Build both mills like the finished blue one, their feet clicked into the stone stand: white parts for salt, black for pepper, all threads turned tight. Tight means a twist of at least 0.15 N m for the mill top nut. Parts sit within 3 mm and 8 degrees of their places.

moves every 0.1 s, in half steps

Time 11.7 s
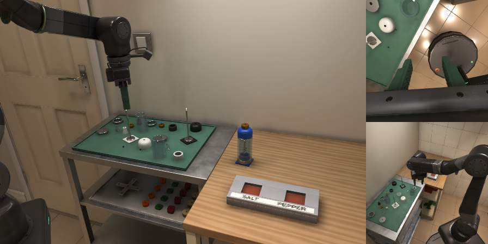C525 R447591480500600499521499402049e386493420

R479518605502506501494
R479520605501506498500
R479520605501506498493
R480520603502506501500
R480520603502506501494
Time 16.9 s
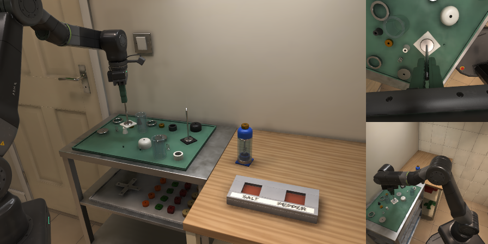C525 R435605529500600499511499401005e391509456

R499484497
hold
hold
hold
R508494488
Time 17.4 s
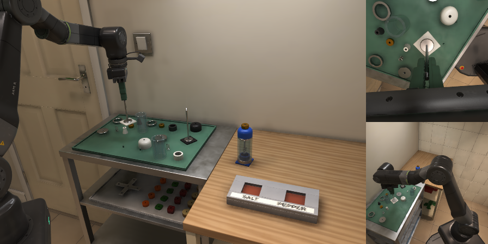C525 R435604529500600499511499401005e391509456

R520490476502498501500
R538484460502496501500
R555478446500494500500
R564474436498492499500
R568474432500492500500
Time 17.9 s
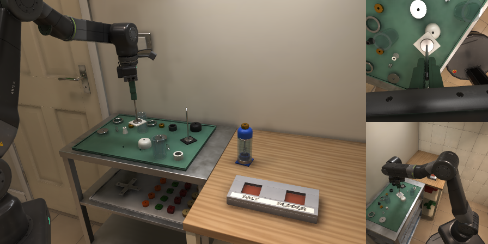C525 R449599516500600500516500401005e395506449

R571472431501492498500
R571474429501492498500
R570476428500492500500
R570478428498492499500
R571482431498492499500
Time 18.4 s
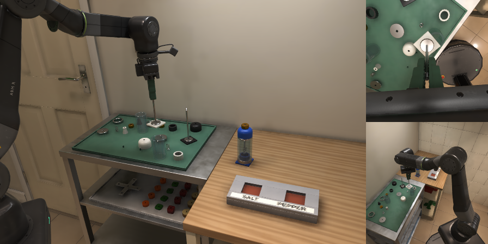C525 R468593497500600500524500403005e402503440

R571484429500492500500
R572488427500490500500
R572490427500490500500
R571494429501492498500
R571498429501492498500
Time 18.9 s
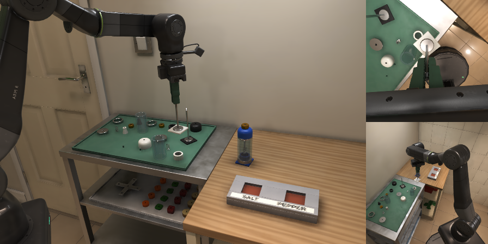C525 R489591477500600500532500405005e411504434

R571502429498492499500
R571504429498492499500
R571508429500492500500
R571510429500492500500
R571514431500492500500
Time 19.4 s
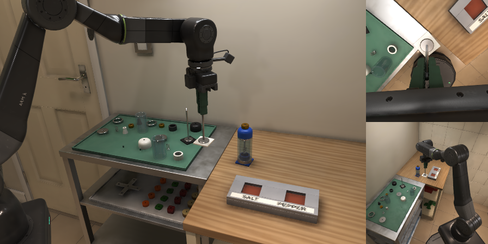C525 R509594458500600500540500408005e424509429

R571516431501492498500
R569520430501492498500
R568522432498492499500
R567526434498492499500
R566530435501492498500
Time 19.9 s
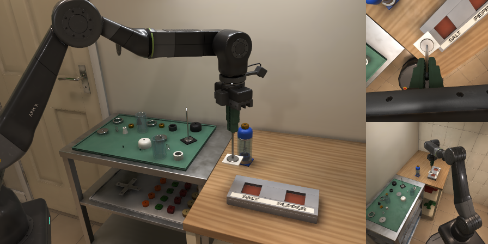C525 R529601440500600500547500412005e439518424

R560536439501492498500
R552538449500494500500
R532534468
R513524486
R502510496499498497500
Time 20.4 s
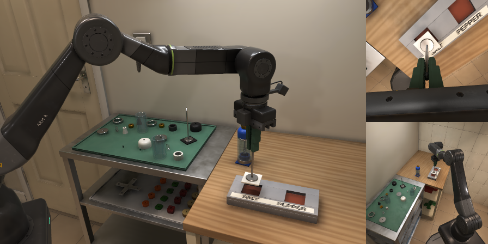C525 R539610430500600500550500413005e449527420

hold
R497498501500500500500
hold
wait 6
R497496503
hold
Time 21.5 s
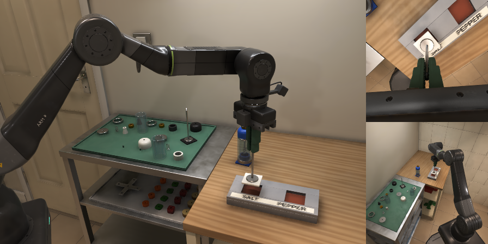C525 R539610430500600500550500414005e449527421

hold
hold
R498504499
R497512501
R497522501
R497528501
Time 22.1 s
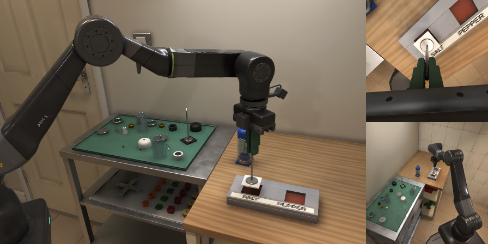C525 R539613431500600500550500414005e450528421

R497526501
R497516501
hold
R498498499
hold
hold
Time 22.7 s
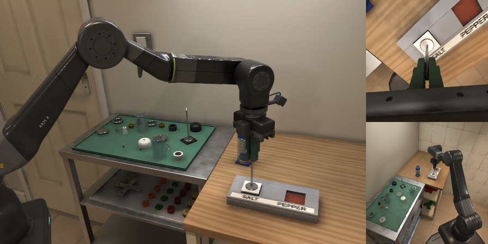C525 R539618431500600500550500414005e451529421

hold
R499498502
R499504502
R498510499
R498512499
R498510499
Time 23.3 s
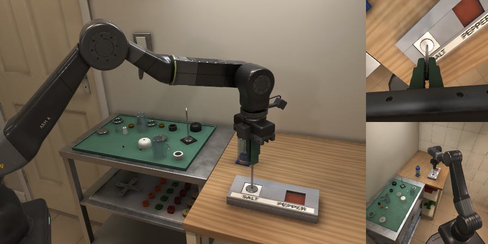C525 R539620431500600500550500414005e452530421

R497506501
hold
hold
R498510499
R498518499
R498526499
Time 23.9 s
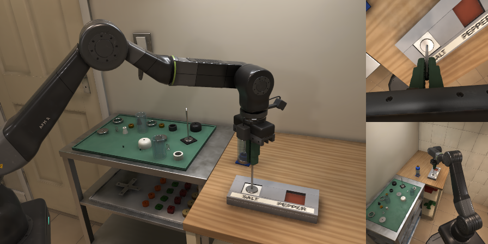C525 R539621431501600500550500414005e452531422

R498532499
R497532501
hold
hold
R498514499
R498504499
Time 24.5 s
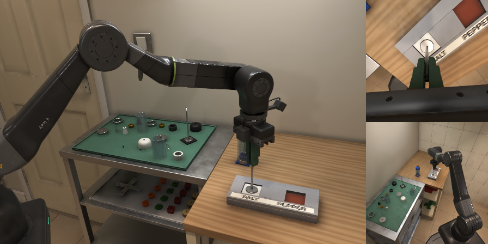C525 R539622431501600501550500414005e452531421

R498498499
R498494499
hold
hold
R497494501499500502523
hold
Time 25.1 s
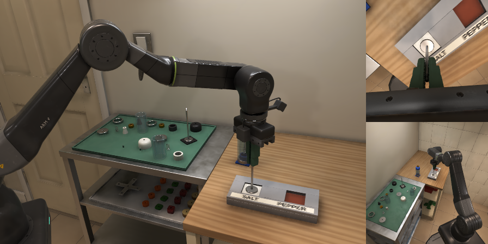C525 R539622431501600500550500413005e452531421

hold
hold
hold
hold
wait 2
R498486499
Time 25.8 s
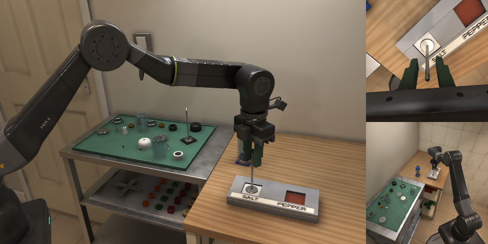C525 R539621431500600500550500414028e452531422

R498468499
R498442499
R495422502
R487414520500504500500
R477422542500508500500
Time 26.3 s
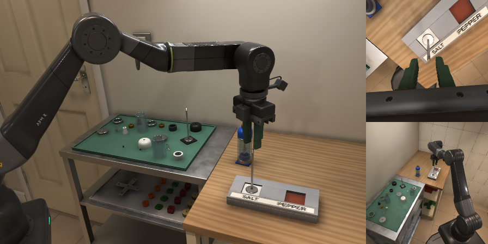C525 R538605433500600500549500413028e448526421

R465454568500512500500
R456486583500516500500
R453504591500518500500
R450508592500518500500
R450510592500518500500
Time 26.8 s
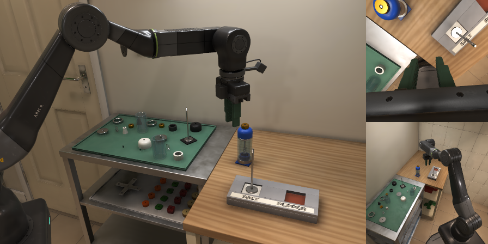C525 R527600455500600500536500407028e439521431

R453510591500518500500
R453510591500518500500
R451510590502516501500
R451510590502516501500
R454510589500518500500
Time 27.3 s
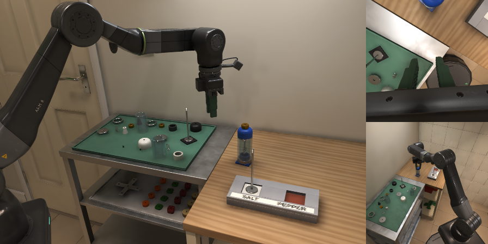C525 R514603480500600500519500402028e433521442

R453508591500518500500
R453508591503518499500
R454510589503518499500
R454510587500518500500
R456508583500516500500
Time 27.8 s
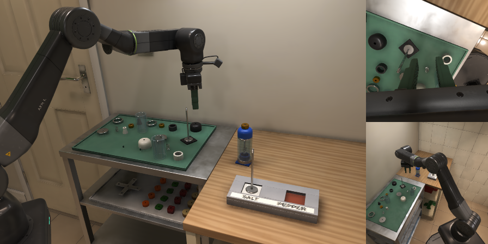C525 R501606506501600499502499400028e427525454

R459508576502514501500
R469504554502510501500
R482504531500506500500
R492500514
hold
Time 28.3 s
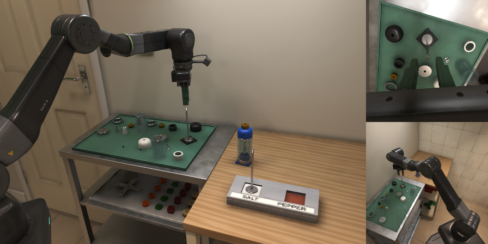C525 R495608519500600499494499400028e424530462

hold
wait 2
R498498495
R499498493
R501498494
hold
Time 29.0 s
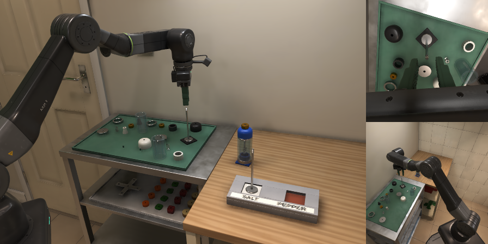C525 R495608519500600500494500400028e424529461

hold
hold
R499504497
R499516497
R499532497
R497544497
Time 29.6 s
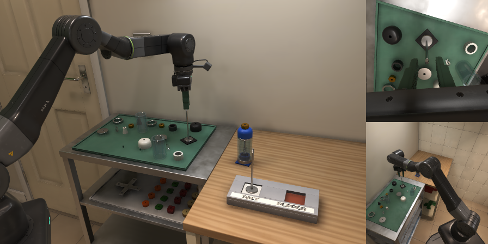C525 R495613519500600499494500400028e425530462

R497550497
R499548497
R499536497
R499522497
R499508497
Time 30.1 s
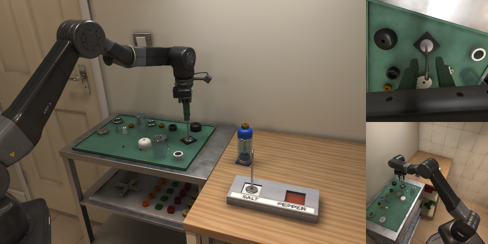C525 R495624519500600499494499400028e426533464

hold
hold
R499498497502502501472
hold
R499496497500500500500
hold
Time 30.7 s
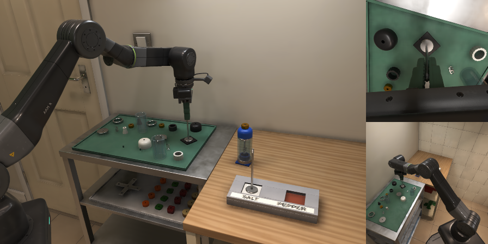C525 R495624519500600500493500400005e427534464

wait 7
R498496499
hold
hold
hold
R497484497
R497466497
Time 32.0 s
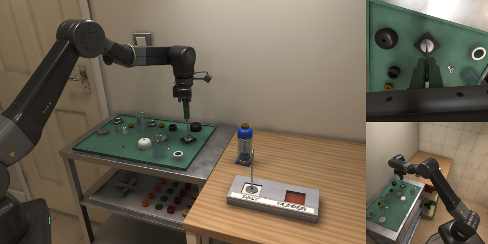C525 R494623519500600500493500400005e426533464

R499438497
R499416497
R499400497
R499394497
R499394497
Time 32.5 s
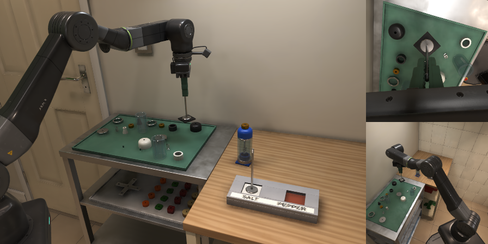C525 R494597519500600500493500400005e424528460

R499396497
R499400497
R499408497
R499434497
R499460497
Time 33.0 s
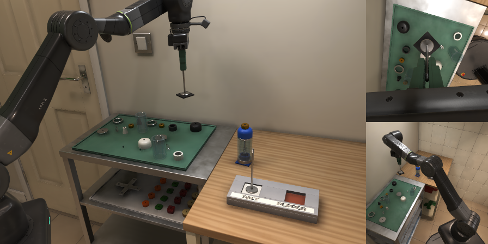C525 R494575519500600500493500400005e423527460

R500480496
hold
hold
R497498497
hold
B501500499
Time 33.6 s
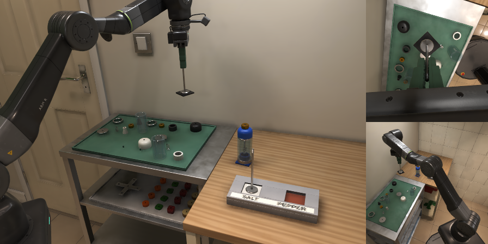C525 R494574519500600500493500400005e423527460

B508497489
B521493472
B534489456
B541486448
B539486449
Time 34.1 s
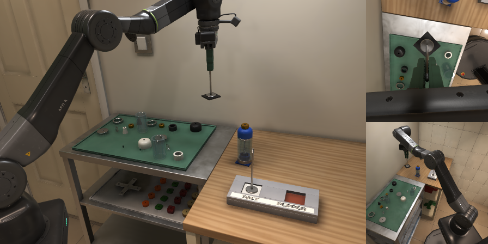C525 R517574505500600500483500401005e445527452

B531489459
R489492500 B517494476
hold
hold
hold
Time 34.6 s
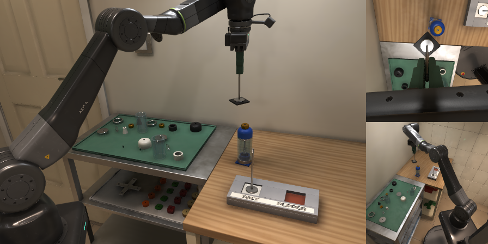C525 R539573489500600500473500404005e458527445

hold
hold
hold
hold
R502496486500496500500
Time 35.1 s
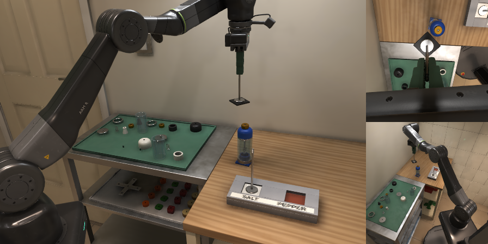C525 R540574489500600500473500404005e459527445

R509496469500492500500
R519496443500484500500
R525494424500476500500
R530492408500472500500
R533494403500472500500
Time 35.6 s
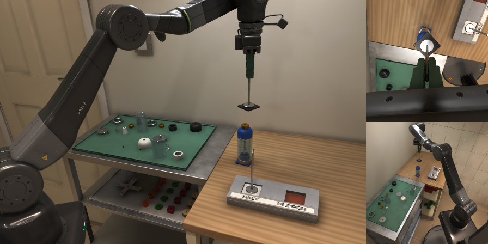C525 R546573473500600500491500400005e461524437

R535502402500472500500
R535512404500470500500
R532528409500472500500
R529542412500474500500
R528554418500474500500
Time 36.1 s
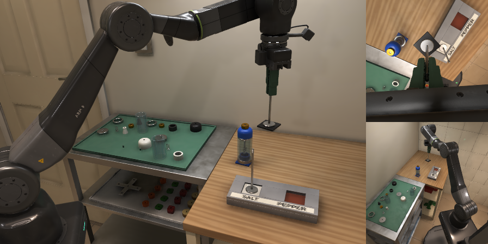C525 R555579447500600500518500402005e465522425

R525560424500476500500
R526566428500478500500
R525566430501480498500
R523570434499480497500
R520574437498480499500
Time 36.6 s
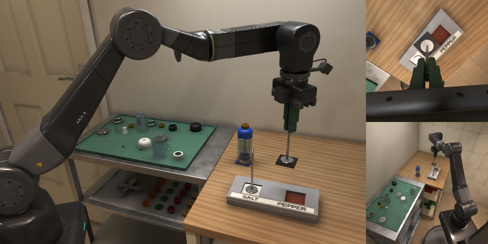C525 R563598427500600500538500408005e472526417

R517576448500484500500
R511572461500488500500
R505554478
R501532492500498500500
R497514497
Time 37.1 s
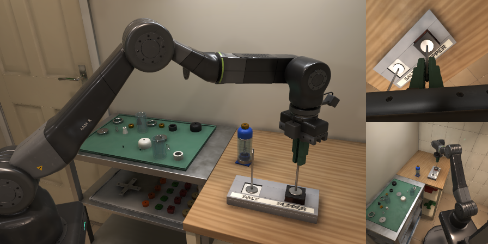C525 R566616419500600500547500412005e477531414

hold
hold
hold
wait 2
R499498502
hold
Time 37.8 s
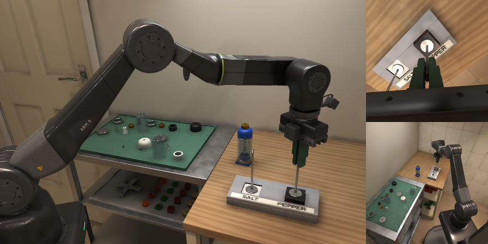C525 R566616419500600500547500412005e477531414

R497498501
hold
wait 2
R500504500
R502510501
R499512502
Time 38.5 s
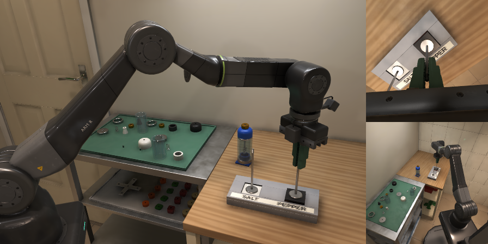C525 R567618419500600500547500412005e478532414

R497512501
R497512501
R498510499
R498504499
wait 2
R497510501
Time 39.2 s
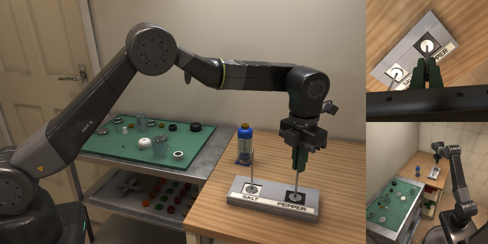C525 R567621419500600500547500412005e479533414

R497516501
R498524499
R498532499
hold
hold
